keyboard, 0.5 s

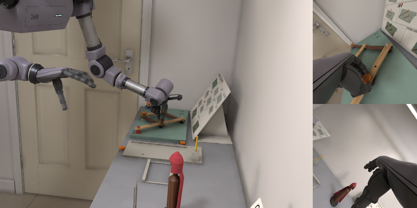R -235 344 1087, 66 71 -26, 75 -64 14, 96, tips 15 -12 123, 26 105 124, 5 106 125, -16 106 122, -40 102 103. L 63 628 1658, 1 100 -1, 14 -1 -99, 28, tips 15 -26 124, 22 -68 125, 5 -68 126, -11 -40 66, -27 -38 59. Base. Camera 690, 2 31 95, 100 -6 0

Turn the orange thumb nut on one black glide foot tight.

L> d1 r1 q17 x1
